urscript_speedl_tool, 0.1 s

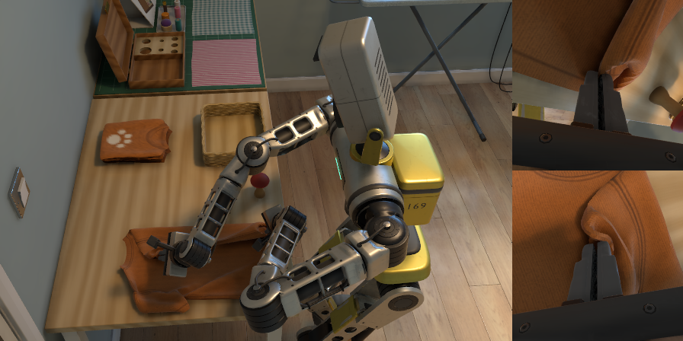R -250 1245 879, -51 72 47, 9 -50 86, 3. L 42 1243 955, -23 85 48, -42 -53 74, 2. Base. Camera 1271, 0 72 69, 100 0 0

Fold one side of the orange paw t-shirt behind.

speedl(in_tool([0.011, 0.001, -0.020, 0.00, 0.00, 0.00]), a=5) # right
rq_move(233) # right
speedl(in_tool([-0.005, -0.004, -0.016, 0.07, 0.03, 0.03]), a=5) # left
rq_move(233) # left
set_base([0.000, 0.000, 0.00])
